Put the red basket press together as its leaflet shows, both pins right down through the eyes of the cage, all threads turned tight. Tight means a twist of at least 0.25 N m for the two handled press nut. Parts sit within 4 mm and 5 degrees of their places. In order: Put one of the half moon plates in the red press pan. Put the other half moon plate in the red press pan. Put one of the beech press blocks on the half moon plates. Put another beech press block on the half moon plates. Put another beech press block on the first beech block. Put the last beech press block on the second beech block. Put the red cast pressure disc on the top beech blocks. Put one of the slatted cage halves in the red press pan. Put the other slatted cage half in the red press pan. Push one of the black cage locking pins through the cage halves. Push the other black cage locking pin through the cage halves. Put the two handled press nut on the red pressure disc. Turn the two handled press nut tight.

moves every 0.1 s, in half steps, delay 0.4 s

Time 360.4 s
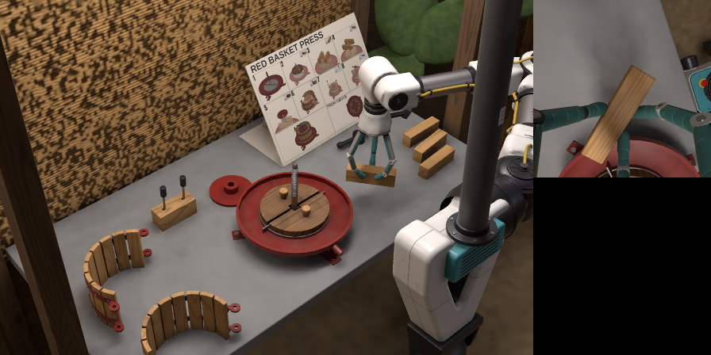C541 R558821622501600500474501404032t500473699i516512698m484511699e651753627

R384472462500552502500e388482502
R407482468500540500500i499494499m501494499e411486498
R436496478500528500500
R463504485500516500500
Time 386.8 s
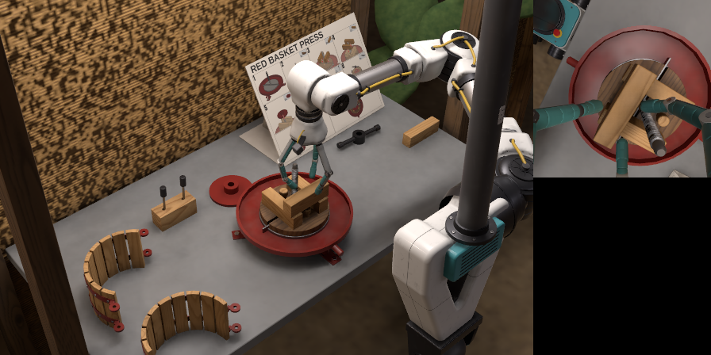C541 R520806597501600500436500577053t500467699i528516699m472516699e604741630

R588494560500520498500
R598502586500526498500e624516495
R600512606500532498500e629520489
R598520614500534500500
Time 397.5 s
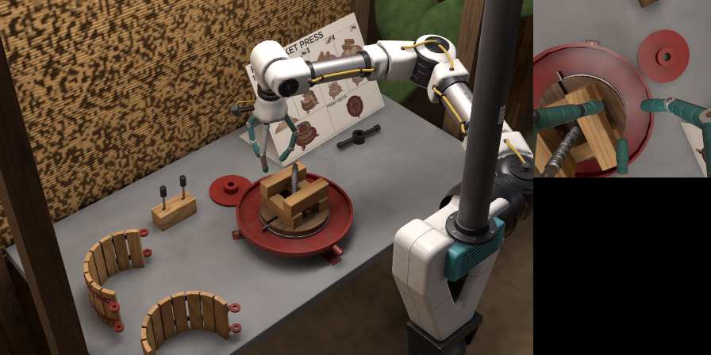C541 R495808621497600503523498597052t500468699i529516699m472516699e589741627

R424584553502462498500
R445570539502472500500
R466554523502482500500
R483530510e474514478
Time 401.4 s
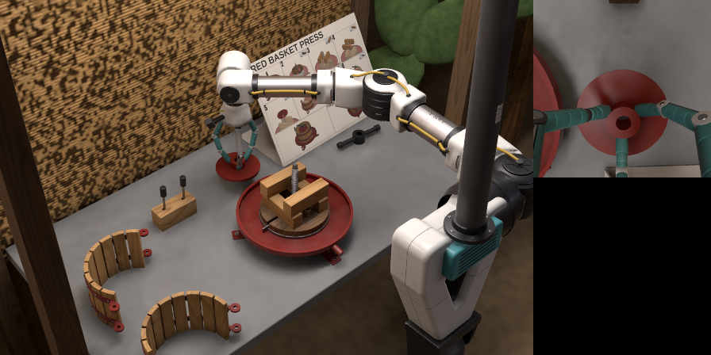C541 R476829648499600501482499598031t500479698i519512699m480511699e565755617

R583378390498502498500
R588392382
R590418378m536481484e573458512
R588446378e569468510
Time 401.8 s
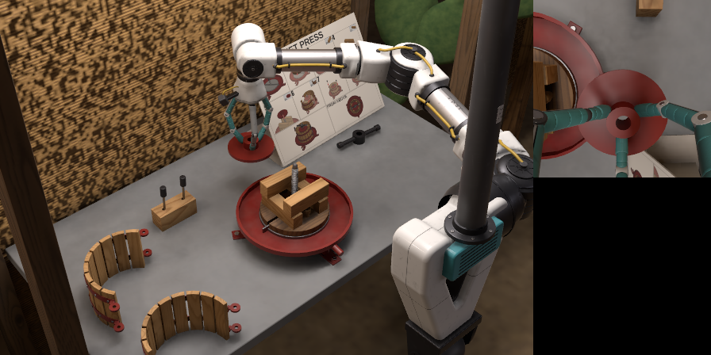C541 R486805638499600501482498598031t500479698i519512699m480511699e578742623

R575478393e555478507
R553504421
R530514453
R512512475
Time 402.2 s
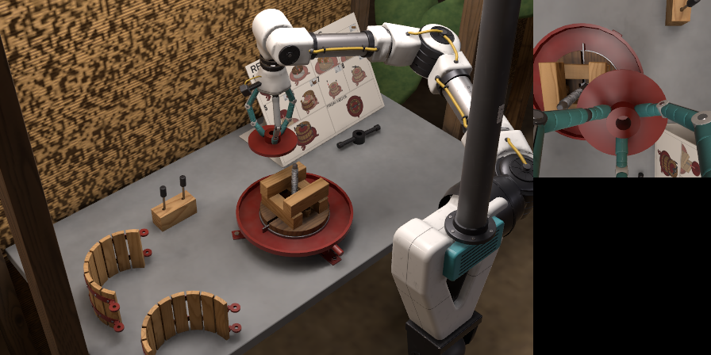C541 R501788620499600501483498599031t500479698i519512699m480511699e591733626

hold
hold
R500494496
hold
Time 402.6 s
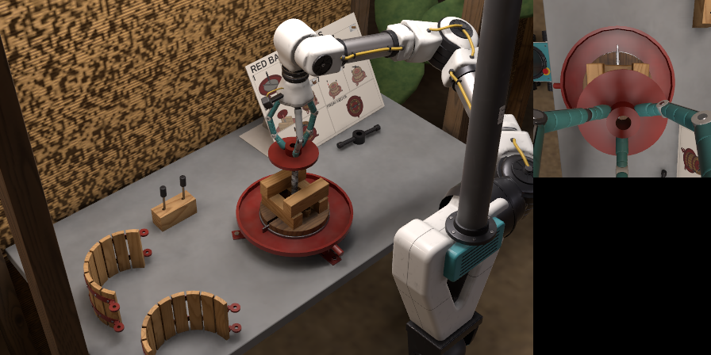C541 R511787606499600501483499599031t500479698i520511699m481511699e599731627

R500494496
R499504494504500500500
R501518494506500501500
R501532494506500501500
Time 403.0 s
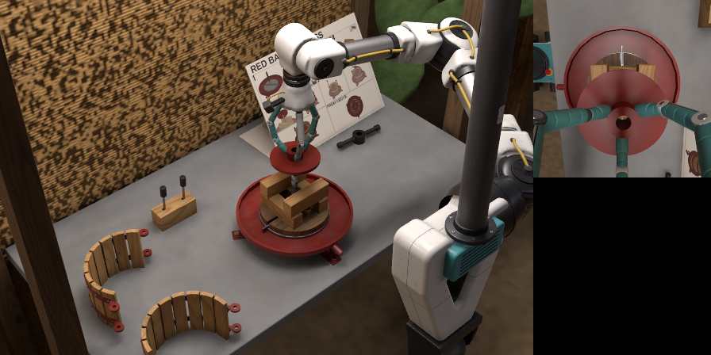C541 R512788604500600500483500599031t500479698i520511699m481511699e599731627

R501540494
R500542496i464480483m536482483
R500544496
R500544496
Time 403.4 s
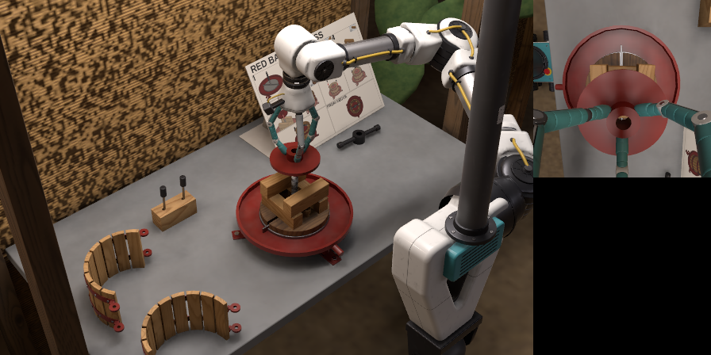C541 R512789604500600502483498599031t500479698i520511699m481511699e599732627

R500544496
R500538496
R500532496
R502518496
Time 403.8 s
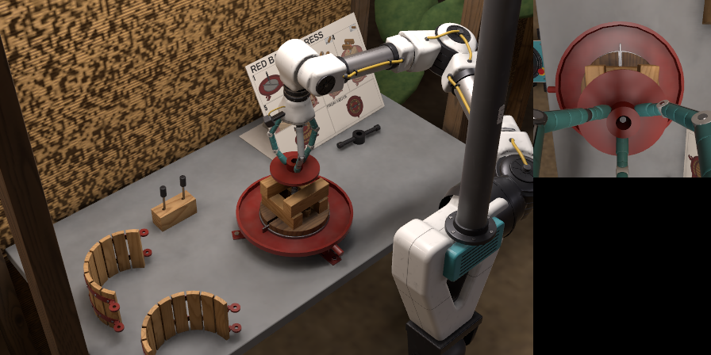C541 R512797604499600503483497599031t500479698i520512699m481511698e599736629

hold
R500496496
Rt500524492
hold
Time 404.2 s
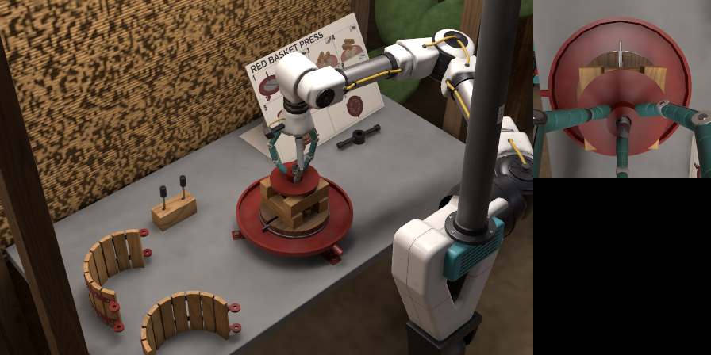C541 R512805604499600503483497599031t500479698i520512699m481511698e600740629

hold
R500498496t500513496i481489493m519490493
Rt500501500i500500501m500500501
Rt500499500i501500500m499500500
Rt500498500i501501500m499501500
Ri501501499m499501499
Rt500498500i502501500m499501500
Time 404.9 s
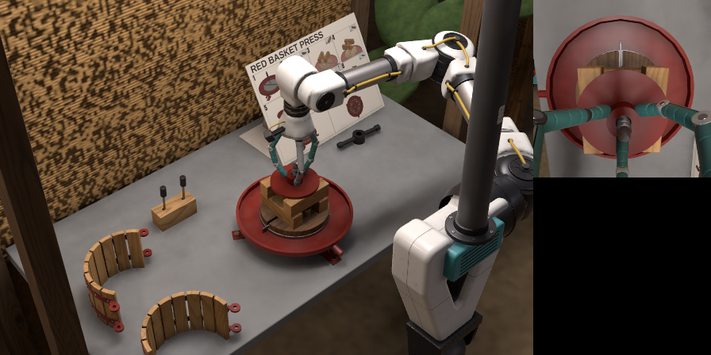C541 R512807604499600503483497599032t500479698i520512699m481511699e600741630

Rm499501500
Ri501500500
R500490496t500498501i502501500m498501500
R500478496502500500500t500497501m498501500
R500466496t500497501m498501500
R499460494
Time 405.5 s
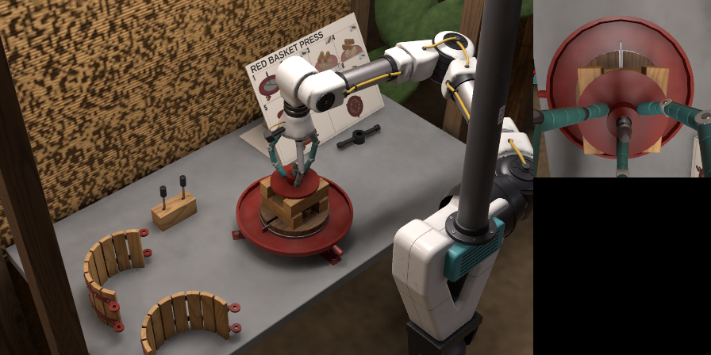C541 R512807604499600503483497599039t500475698i523514699m478513699e600741630

R501464490498498500500
R502470480496496498500t500499500e502482498
R504480472494494499500
R505490465494494499500
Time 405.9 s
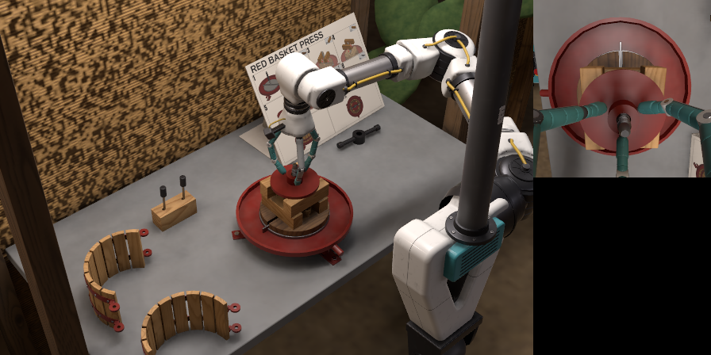C541 R512803604499600504483496598044t500472699i525515699m475515699e599740629

R505496463492494499500
R505498463490492497500
R503498464490492497500
R503496462490490497500
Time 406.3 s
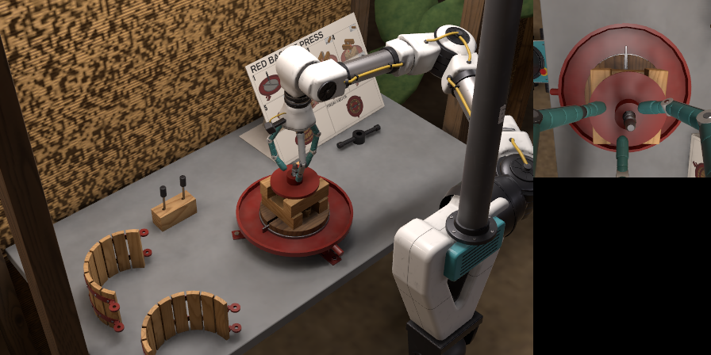C541 R512799601499600502481498598045t500471699i525515699m475515699e599736629

R502496458488490497500
R502496450484486495500
R502496438481484494500
R501494426479482492500
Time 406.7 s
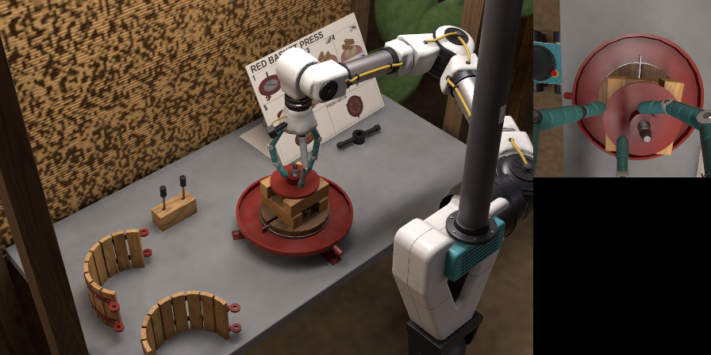C541 R513799595501600496477504597045t500471699i525515699m475515699e598737629

R502498428481484494500
R501508444486490495500
R501514466492494497500
hold
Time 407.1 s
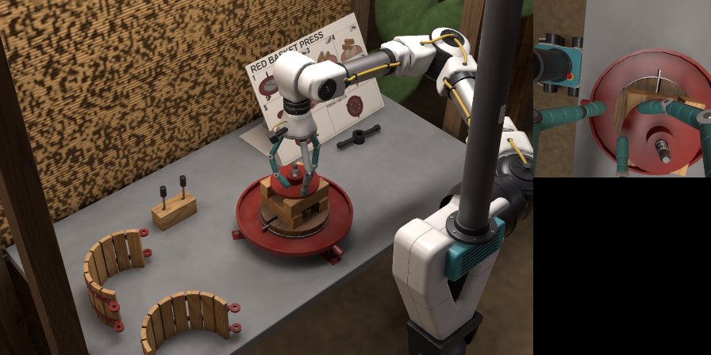C541 R514799586504599487469513594045t500471699i525515699m475515699e596738628

hold
hold
hold
B500501501
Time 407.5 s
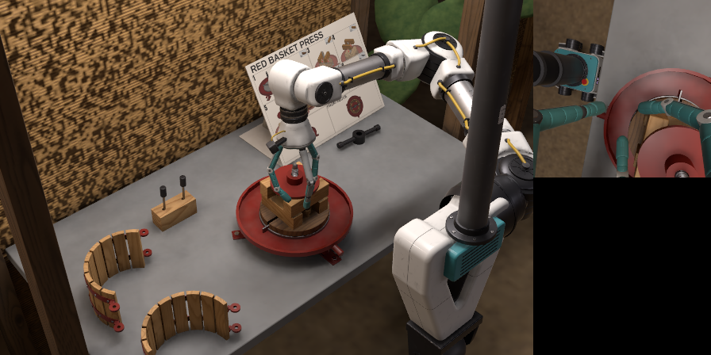C541 R515800577508598480464521591045t500471699i525515699m475515699e592740628

B502507505
R500498496 B506518513
B511531522
B515543531
B518552538
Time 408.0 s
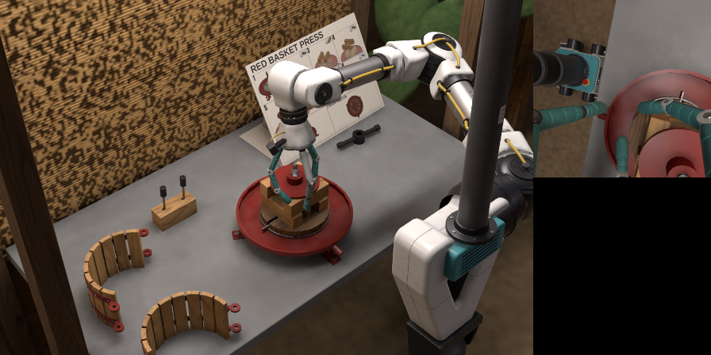C541 R515800577508598480464522591045t500471699i525515699m475515699e592740628

B519558543
B520561545
B520561546
B520559545
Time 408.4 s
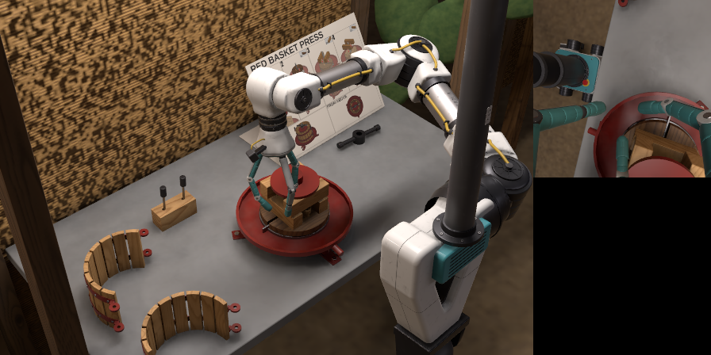C541 R500800569509598480459522588045t500471699i525515699m475515699e571740623

B518554541
B516546535
B512536528
B509524519
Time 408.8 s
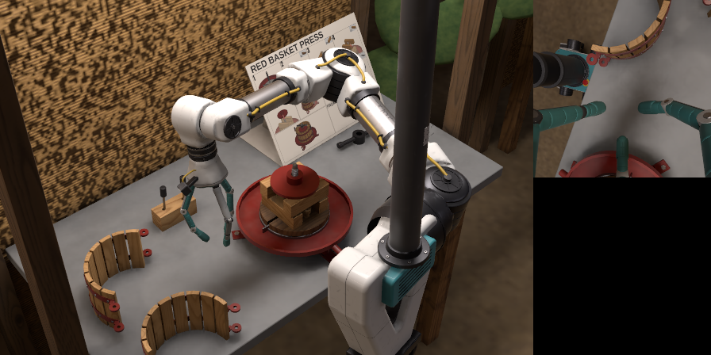C541 R465800546512598482448522582045t500471699i525515699m475515699e531740610

B504511509
hold
hold
hold
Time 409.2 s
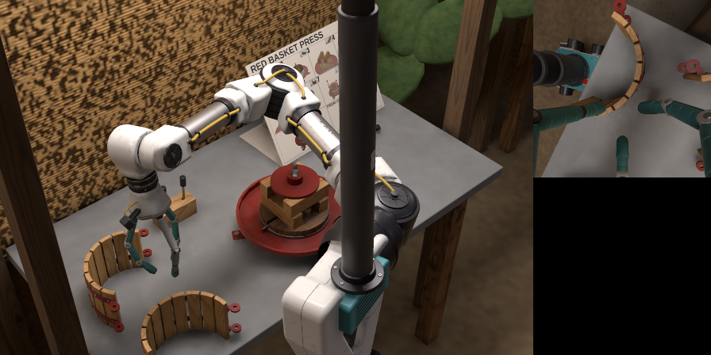C541 R441800525514598484439522576045t500471699i525515699m475515699e501740597

hold
hold
hold
hold
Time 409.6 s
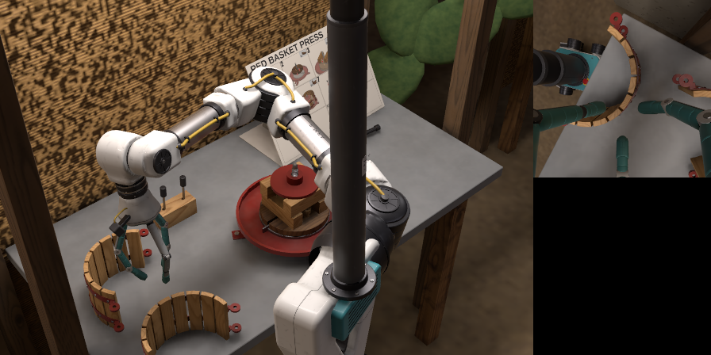C541 R439800523514598484438522575045t500471699i525515699m475515699e498740596

hold
hold
R502514496t500501500m500499500
R500534496t500504500i497498500m503498500
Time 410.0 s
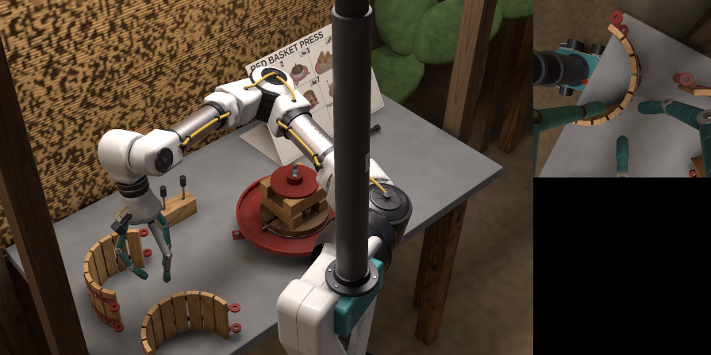C541 R439800523514598483438522575045t500471699i525515699m475515699e497740595

R500562496
R498580498t500504500i497498500m503498500
R501584494t500504500i497498500m503498500
R505582490t500504500i497498500m503498500
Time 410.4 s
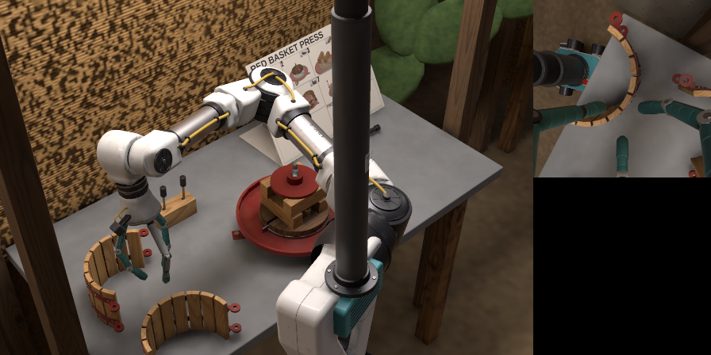C541 R438801523514598483438522575045t500471699i525515699m475515699e497740595

R507566487t500499500i501500500m499500500
R507550489t500507498i491495498m509495498
R505530492t500501501i499500501m501500501
Rt500505499i493496498m507496498
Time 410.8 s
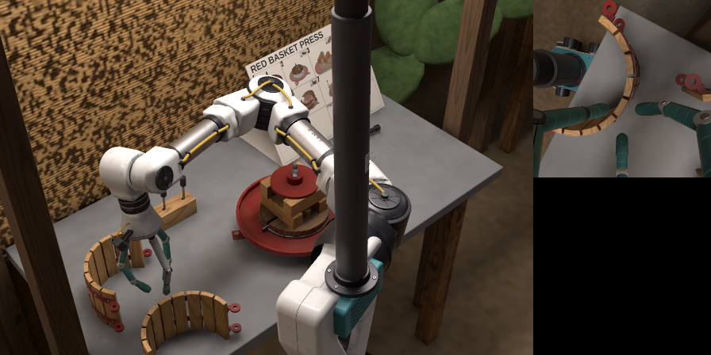C541 R438812523514598483438522575036t500476699i521512699m479512699e496747595

Rt500497501i503502501m497502501
Ri502501501m498501501
Rt500498501
hold
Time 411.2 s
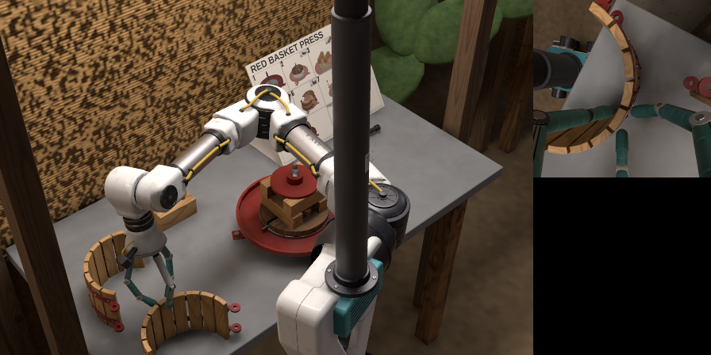C541 R439822521514598483438522575023t500482698i515509698m484509698e496752596

Rt500504500i496497500m504497500
Rt500505500m505497500
Rt500505500i495497500
Rt500505500i495497500m505497500
Rt500505500i495497500m505497500
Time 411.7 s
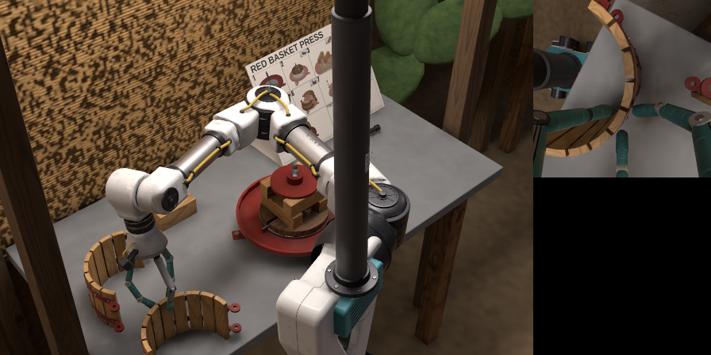C541 R439823521514598483438522575029t500479699i518511700m482511700e496753596

Rt500505500i495497500m505497500
Rt500502500i498498499m502498499
Rt500510496i487491494m513491494
Rt500520491i476484487m524484487
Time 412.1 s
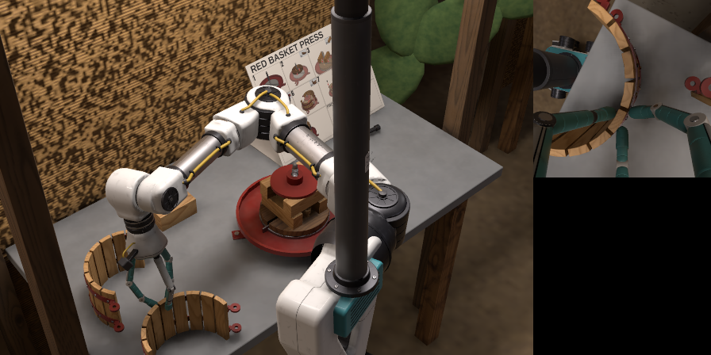C541 R439823521514598483438522575018t500485699i513508700m486508700e496753596

Rt500526488i470480483m530480483
R502492496m526481485
R502480496t500526489
R502466498
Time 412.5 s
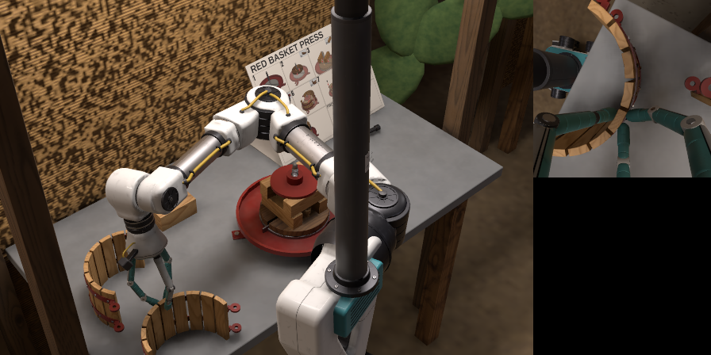C541 R439823521514598483438522575008t500487700i506507698m494507698e496753596

R500458500
R501456506
R501460514
R504464524
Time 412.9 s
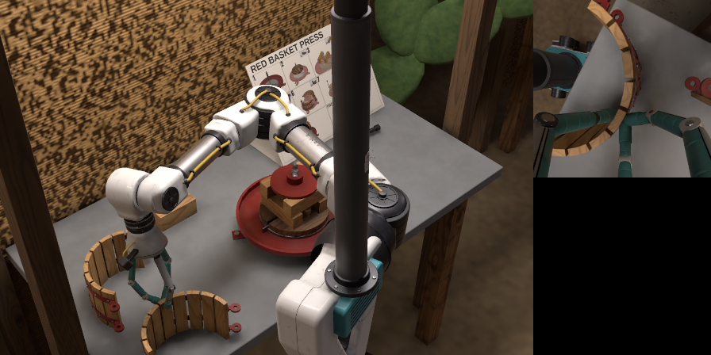C541 R439822521514598484438521575006t500488699i504507697m496507697e496753596

R507468532498500498500
R510464545e538482521
R512458567
R516446591
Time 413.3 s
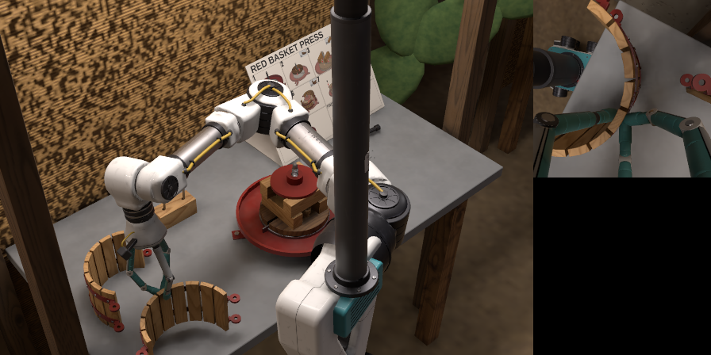C541 R439816523514598484438521575006t500488699i504507697m496507697e497749596

R522436616
R526428632
R526424640
R527422642
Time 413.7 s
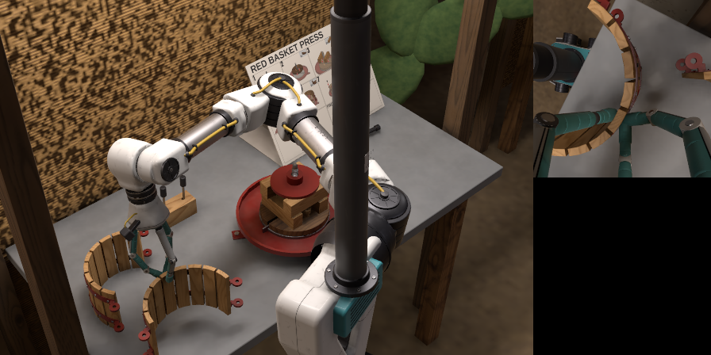C541 R441810531514598483438522575006t500488699i504507697m496507697e502746599

R527422642
R529424642
R533428642e566428502
R537430643e568412496
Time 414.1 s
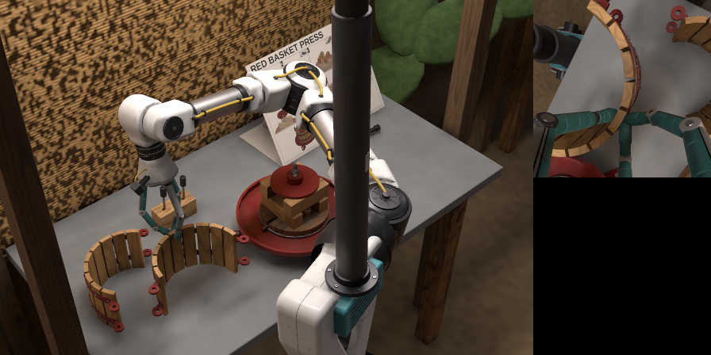C541 R445799554514598483438522575006t500488699i504507697m496507697e515743605

R543434645e568414492
R549442644e557436491
R557456646e554456493
R569470642e554468495
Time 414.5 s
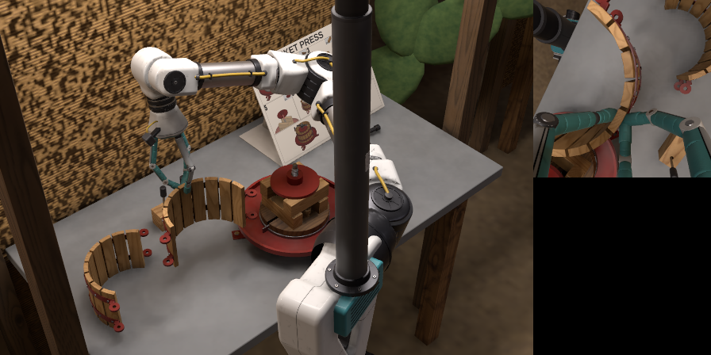C541 R449788578514597482438523575006t500488699i504507697m496507697e525739607

R584486635e558494503
R598504626502498500500e565512508
R607522615e573532512
R611536593e579540511
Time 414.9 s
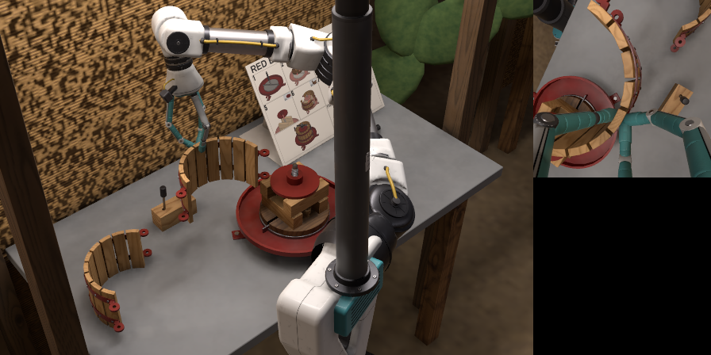C541 R457779603514597482438522575006t500488699i504507697m496507697e536726606

R610550563e583550511
R597566528e585552507
R576580499e577552503
R551582483e558544501
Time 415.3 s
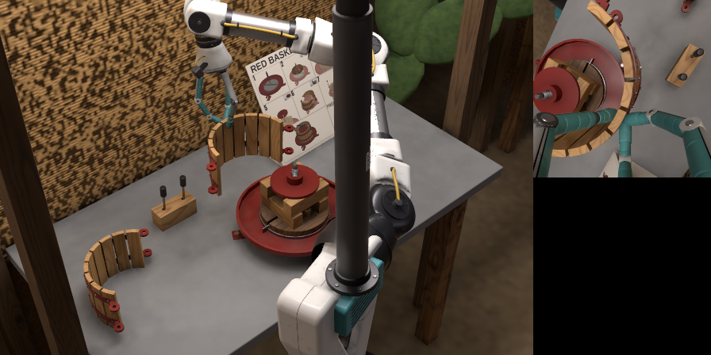C541 R473781625513598483437522575006t500488699i504507697m496507697e547726607

R528570481e536534501
R513546487
R505522492
hold
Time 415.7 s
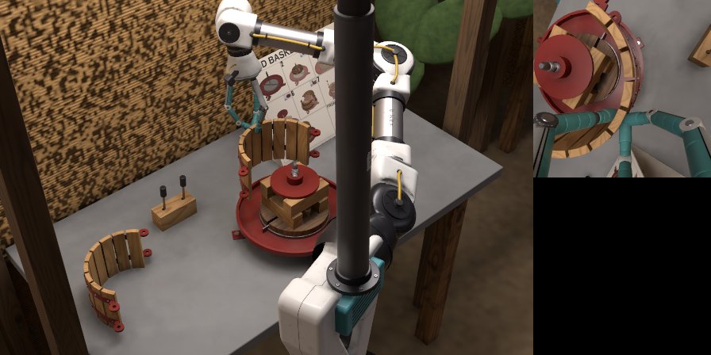C541 R488793631514598483437521575006t500488699i504507697m496507697e562734609

hold
hold
hold
hold
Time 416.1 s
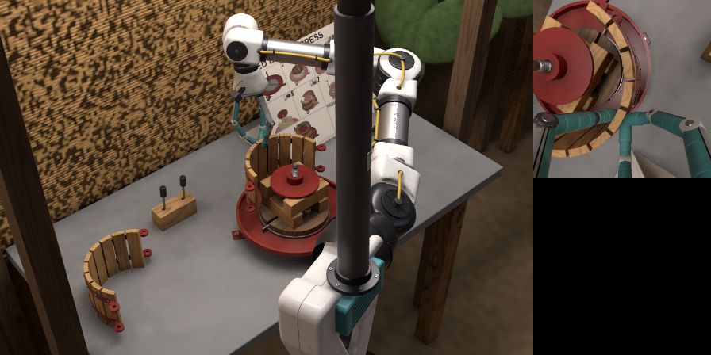C541 R491801630514598484437521575006t500488699i504507697m496507697e567739609

R500506498
R500518498
R500530498
R500536498
R502532498500502500500
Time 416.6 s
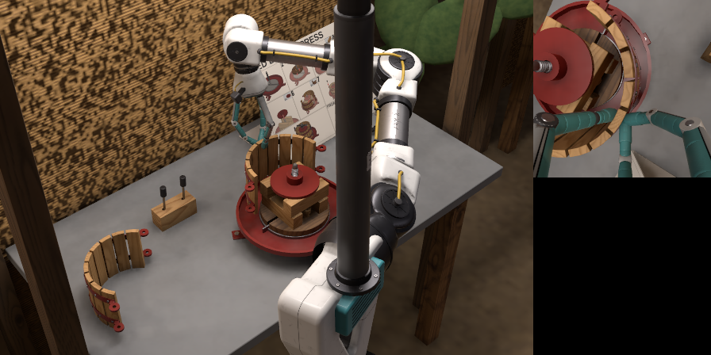C541 R491801630514598484437522575006t500488699i504507697m496507697e567739609

R502526496
R503514492
R507506487
R512500481
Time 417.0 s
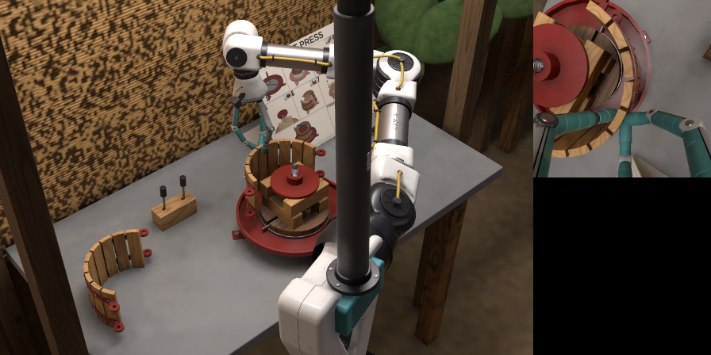C541 R491806630514598483437522575006t500488699i504507697m496507697e567741609

R518498476i475481486
R522498474
R522498474
R518498476
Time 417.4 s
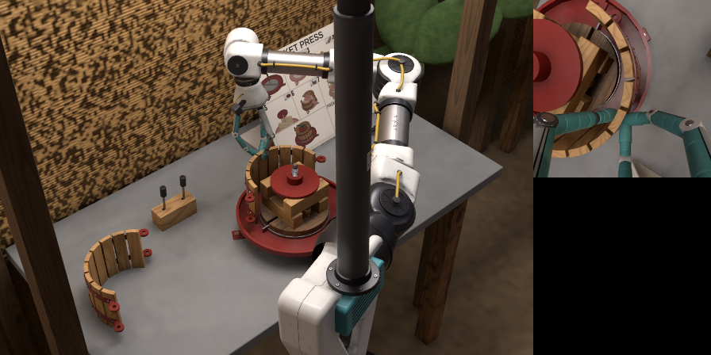C541 R491810629514598484438521575006t500488699i504507697m496507697e568742609

R514498479
hold
hold
hold
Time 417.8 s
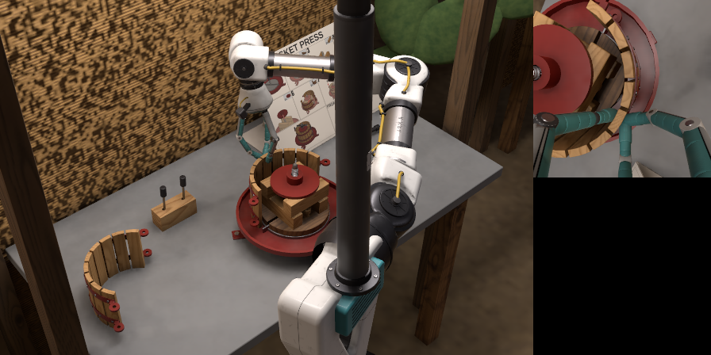C541 R494810626513598484438521575006t500488699i504507697m496507697e572743608

R502498496
hold
hold
R502500496t500523491i478483488m522483488
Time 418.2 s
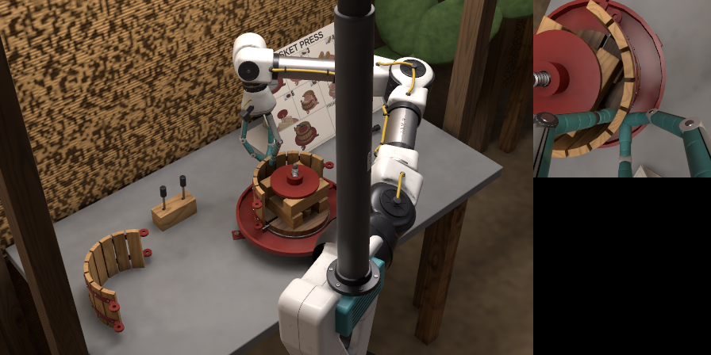C541 R496810624514598484438521576006t500488699i504507697m496507697e574744608

Rt500510495i492491495m508491495
Rt500496500i508500501m492500501
Rt500491501i514504503m486504503
Rt500491502i513504503
Rt500494501i510503502m489503502
Rt500499500i503501500m496501500
Rm499500500
R500490498
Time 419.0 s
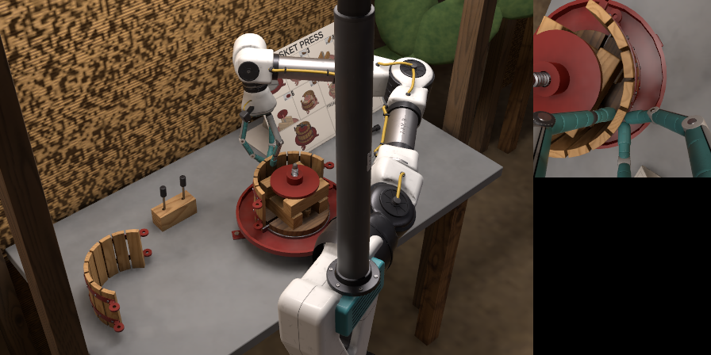C541 R496811624514598483438522575014t500484699i510508698m491508698e574744608

R498478500
R496466502
R494460503
R494460501e488484501
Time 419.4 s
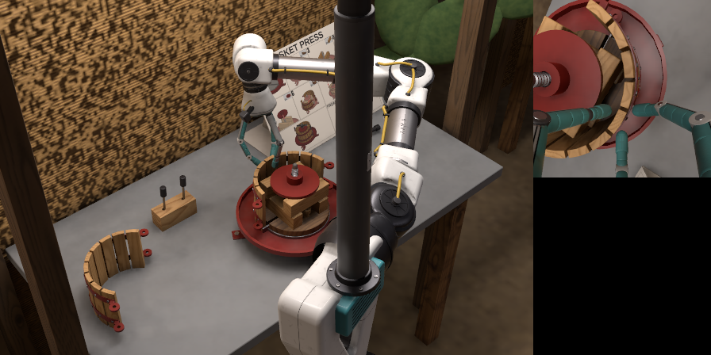C541 R496811624514598483438522575030t500479700i518510699m481511700e574744608

R490462497500498500500e486484501
R481468488500496500500e482482502
R466476477500494500500e468482505
R444488461500490500500e454478506
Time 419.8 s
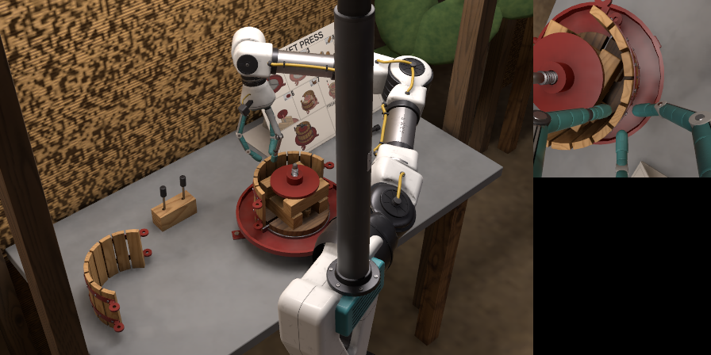C541 R495806624514598483438522575030t500479700i518510699m481510700e573743608

R417496443502484500500
R393502427500480500500
R376506415500476500500
R367506409500474500500e377470499
